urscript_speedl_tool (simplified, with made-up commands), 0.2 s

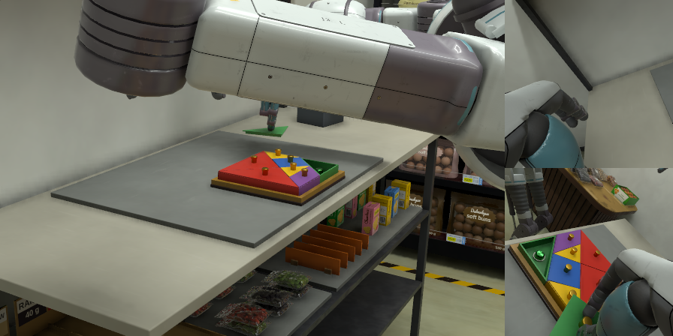R 55 426 1782, -4 100 2, -12 2 -99, 2, tips 21 41 153, 24 73 154, 9 55 79. L -124 223 1170, 1 100 0, 99 -1 -17, 119, tips 22 14 152, 30 -130 154, 6 -130 154. Camera 549, 1 30 96, 100 -2 0

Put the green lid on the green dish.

right: speedl(in_tool([0.076, 0.077, -0.005, -0.03, 0.00, -0.69]), a=5)
right: rq_move(255)
right: set_thumb([0.000, 0.000, 0.000])
right: set_index([0.000, 0.000, 0.000])
right: set_middle([0.000, 0.000, 0.000])
left: speedl(in_tool([0.000, 0.000, 0.000, 0.00, 0.00, 0.00]), a=5)
left: rq_move(0)
left: set_thumb([0.000, 0.000, 0.000])
left: set_index([0.000, 0.000, 0.000])
left: set_middle([0.000, 0.000, 0.000])
